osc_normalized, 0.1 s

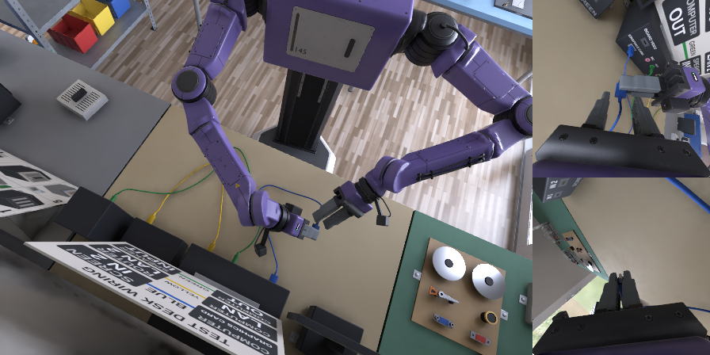R 561 109 90, -11 75 -65, -26 -66 -71, 11. L 521 129 107, 57 -55 -61, 1 -74 68, 41. Base. Camera 777 -4 869, -39 -6 -92, -29 96 6

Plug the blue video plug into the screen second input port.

[0.000, 0.000, 0.000, 0.000, 0.000, 0.000, 1.00, 0.015, -0.013, -0.015, 0.000, 0.000, 0.000, 0.14, 0.000, 0.000, 0.000]
